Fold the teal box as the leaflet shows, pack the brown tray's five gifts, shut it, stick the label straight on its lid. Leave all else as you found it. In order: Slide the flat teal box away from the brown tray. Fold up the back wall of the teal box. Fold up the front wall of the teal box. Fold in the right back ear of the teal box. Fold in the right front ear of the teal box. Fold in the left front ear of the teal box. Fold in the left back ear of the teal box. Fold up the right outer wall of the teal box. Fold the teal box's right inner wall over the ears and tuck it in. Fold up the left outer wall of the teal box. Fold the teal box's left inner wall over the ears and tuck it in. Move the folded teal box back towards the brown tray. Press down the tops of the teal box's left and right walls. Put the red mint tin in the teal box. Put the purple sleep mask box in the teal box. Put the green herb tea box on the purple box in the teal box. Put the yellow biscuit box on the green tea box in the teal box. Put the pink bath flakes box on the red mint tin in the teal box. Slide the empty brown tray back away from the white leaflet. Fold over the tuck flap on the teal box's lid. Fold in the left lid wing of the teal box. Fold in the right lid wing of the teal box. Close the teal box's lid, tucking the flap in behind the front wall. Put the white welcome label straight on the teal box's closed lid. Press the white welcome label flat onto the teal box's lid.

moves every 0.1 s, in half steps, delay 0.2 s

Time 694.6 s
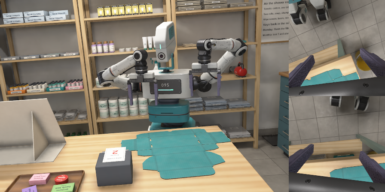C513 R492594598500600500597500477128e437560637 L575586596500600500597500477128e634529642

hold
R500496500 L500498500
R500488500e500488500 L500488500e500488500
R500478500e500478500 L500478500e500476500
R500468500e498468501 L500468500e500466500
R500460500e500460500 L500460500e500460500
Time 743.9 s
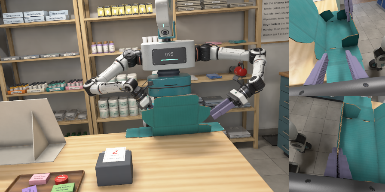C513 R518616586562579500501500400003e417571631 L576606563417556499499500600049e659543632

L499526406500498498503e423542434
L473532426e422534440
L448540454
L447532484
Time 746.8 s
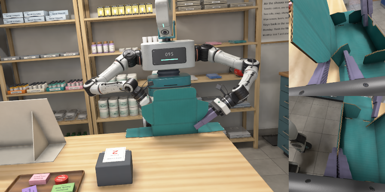C513 R518616586562579501501500400003e417571631 L555611553417556499499500600057e645555618

L546480502
hold
hold
hold
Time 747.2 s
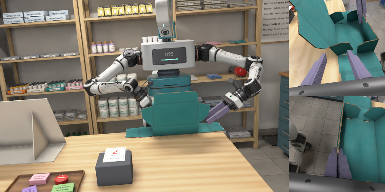C513 R518616586562579500501500400003e417571631 L566606554417556499499500600058e650553622

L500500500
L500498502500500498497
L496490511500500484507
L493480522501500469504
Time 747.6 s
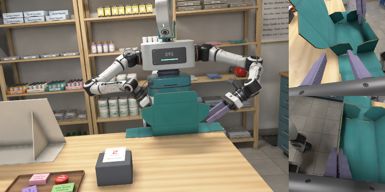C513 R518616586562579501501500400003e417571631 L565606554417556499499500600058e650553622

L492474528500500463500e507434494
L490474529502500463500
L487480525502500463500
L484486520502502463500
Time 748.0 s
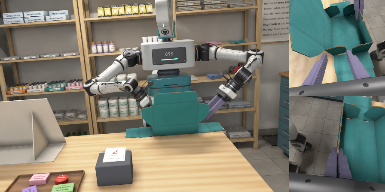C513 R518616586562579501501500400003e417571631 L564602559432573499498500600052e652543622

L480492513502502463500
L476500510502500463500
L473508506500500463500
L474516504501500467503
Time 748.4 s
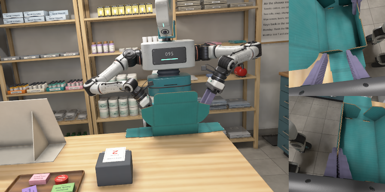C513 R518616586562579500501500400003e417571631 L560599563456590500499500600052e646532615

L482522504499500480500
L494526508e486494493
L499522515500500500500e502502501
L500514516500500500503e505502503
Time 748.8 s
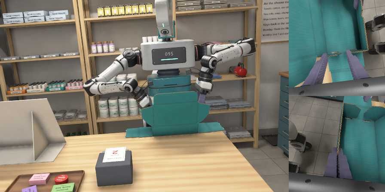C513 R518616586562579501501500400003e417571631 L555603564474597499499500600052e634526607

L500510516500500500495e505500503
L500512516e507508503
L501514514e507510503
L501514512e502502501
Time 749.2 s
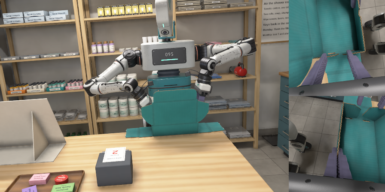C513 R518616586561579500501500400003e417571631 L555606567474597499499501600053e635526608

L499518506
L500524502
L502524500
L502524500504500499500
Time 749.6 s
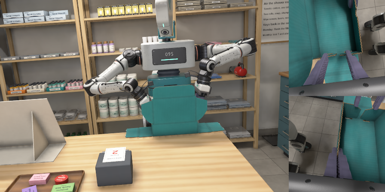C513 R518616586561579500501499400003e417571631 L555607570474596498499502600049e636527608

hold
hold
R500500500502500500515
hold
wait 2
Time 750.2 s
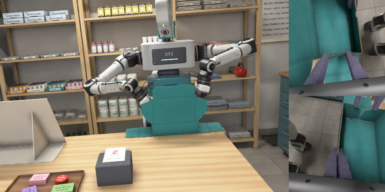C513 R518616586561579500501499400003e417571631 L555607570473596499499501600048e636527608

hold
hold
R495496495
R472466496
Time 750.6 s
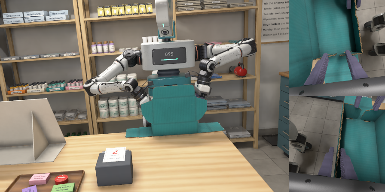C513 R518616587562579501501500400018e417571631 L554607570473596499499501600049e636527608

R448436498500498500500
R434432497496496499503
R432444497489492498493
R434470497481486496500
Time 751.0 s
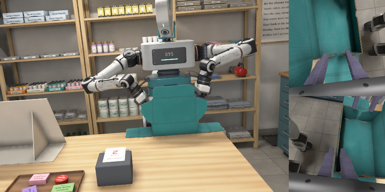C513 R510606587562579500502499400018e411564635 L554607570473596499499501600049e636527608

R436492498476482495487
R438502498474480496500
R440506498472478496500
R446508496470478497500
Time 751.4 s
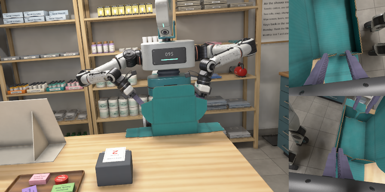C513 R495600587564576495512483402006e402556648 L554607570473596499499501600049e636527608

R452508495471478499494
R458510495473478500500
R462512494474478502500
R468512493472478502500
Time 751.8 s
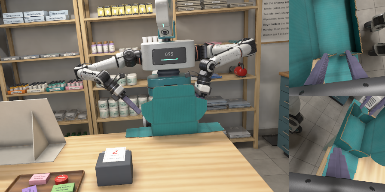C513 R483602587567573489528461412000e398548658 L554607570473596499499501600049e636527608

R472512492472478502500
R473514492472478504500
R473516492473478506500
R478516493473478506500
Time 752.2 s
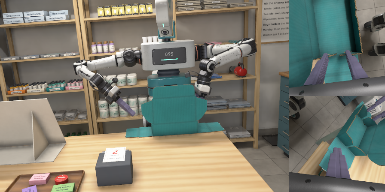C513 R477604586568571485540446426000e397544661 L554607570473596499499501600049e636527608

R480516492473478506500
R480516492475478506500
R479514490473478506500
R480516492473478506500
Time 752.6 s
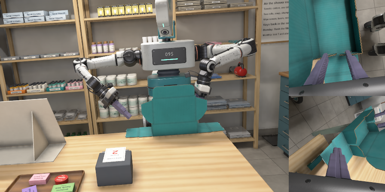C513 R471607584568571481555433450000e396541664 L554607570473596499499501600049e636527608

R480516492473478506500
R480516492472478504500
R479514490472478504500
R479514490473478506500
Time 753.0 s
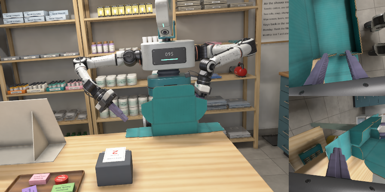C513 R467610583569569477565428476000e396539665 L554607570473596499499501600049e636527608

R480516492473478506500
R482516492473478506500
R482516492473478506500
R484522493473478506500
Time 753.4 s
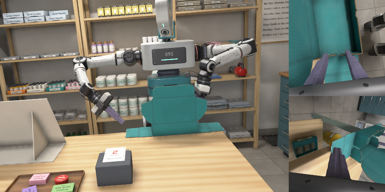C513 R462613582570567474569428503000e396539665 L554607570473596499499501600049e636527608

R488532493475480506500
R504554493482488504500
R523572495492494502500
R542556494
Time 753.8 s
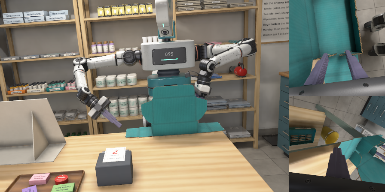C513 R459619581572564472570434528000e397544664 L554607570473596499499501600049e636527608

R548530493
R532512495
hold
hold
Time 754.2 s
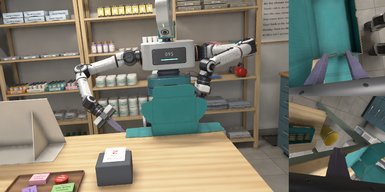C513 R468629580572564472569435530000e398552662 L554607570473596499499501600049e636527608

hold
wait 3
R499504496
hold
hold
